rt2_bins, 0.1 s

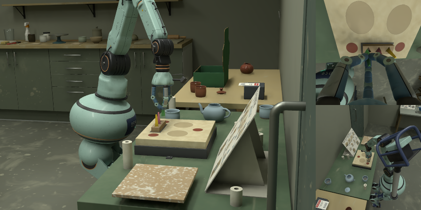R 262 -265 912, 0 -11 -99, -48 -87 10, 1, tips 0 -8 146, 7 4 146, -9 5 146. Base. Camera 681 -2031 1362, -24 94 -24, 97 23 -3

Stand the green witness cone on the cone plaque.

0 126 127 126 128 126 126 255 128 128 128 128 128 128 128 128 128 128 128 128
